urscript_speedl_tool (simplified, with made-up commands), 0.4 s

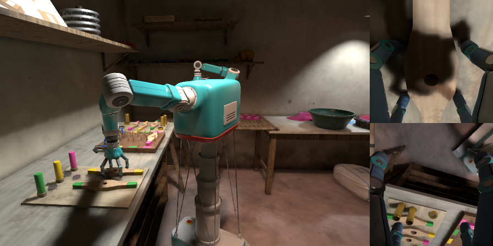R 105 188 1768, 0 100 0, -53 0 -84, 126, tips 0 -73 123, 72 0 123, 0 72 123, -72 0 123. L -339 475 929, 1 100 0, -65 0 76, 97, tips 0 55 123, 55 0 123, 0 -55 123, -55 0 123. Base. Camera 499, 0 25 97, 100 1 0

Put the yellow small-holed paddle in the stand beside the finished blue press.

right: speedl(in_tool([0.000, 0.000, 0.000, 0.00, 0.00, 0.00]), a=5)
right: rq_move(0)
right: set_thumb([0.000, 0.000, 0.000])
right: set_index([0.000, 0.000, 0.000])
right: set_middle([0.000, 0.000, 0.000])
right: set_ring([0.000, 0.000, 0.000])
left: speedl(in_tool([0.000, 0.000, 0.000, 0.00, 0.00, 0.00]), a=5)
left: rq_move(106)
left: set_thumb([0.000, -0.031, 0.000])
left: set_index([-0.031, 0.000, 0.000])
left: set_middle([0.000, 0.029, 0.000])
left: set_ring([0.033, 0.000, 0.000])
set_base([0.000, 0.000, 0.000])
